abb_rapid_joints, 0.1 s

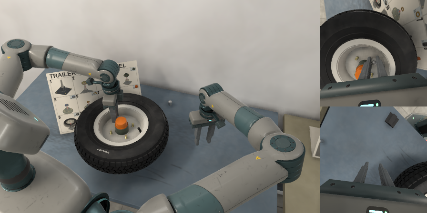R joints 96 38 -106 96 -86 77 15, 635 -222 158, -1 0 -100, -67 75 0, 39. L joints 91 37 -98 111 -92 83 9, 560 162 160, -1 0 -100, 90 43 -1, 18. Torso joints 748. Base. Camera -66 -404 1086, 61 33 -72, 49 -87 1
T_ROB_R: MoveAbsJ [96.2,38.2,-106.4,96.3,-86.3,77.1,15.3], vmax, fine, tool0;
T_ROB_R: g_MoveTo 39.5;
T_ROB_L: MoveAbsJ [90.9,37.2,-97.9,110.5,-91.7,83.0,8.6], vmax, fine, tool0;
T_ROB_L: g_MoveTo 18.2;
Set_torso [747.8];
Set_base [0.0,0.0,0.0];

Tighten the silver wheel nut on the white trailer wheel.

T_ROB_R: MoveAbsJ [96.2,38.1,-106.4,96.2,-86.3,77.1,15.2], vmax, fine, tool0;
T_ROB_L: MoveAbsJ [90.9,37.2,-97.9,110.4,-92.1,82.9,-3.0], vmax, fine, tool0;
T_ROB_L: g_MoveTo 0.2;
